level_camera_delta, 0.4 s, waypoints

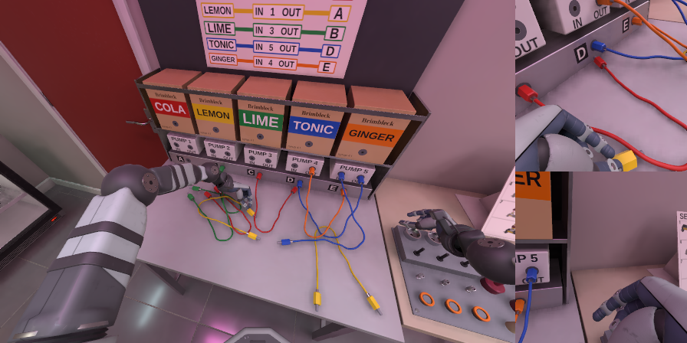R 412 459 273, -37 77 52, 82 1 57, 17, tips 13 19 105, 13 59 105, 6 36 62, -8 34 56. L -39 607 418, 31 79 -53, -64 -24 -73, 0, tips 13 -32 104, 14 -47 105, 5 -37 62, -8 -34 55. Base. Head 0 45. Camera 649, 0 71 71, 100 0 0

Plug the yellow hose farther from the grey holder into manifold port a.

R499500500500500500499t500500500i500500500m500500499r500500500 L506502497502500501515t500513500i498488500m500500500r500500499 B500500500
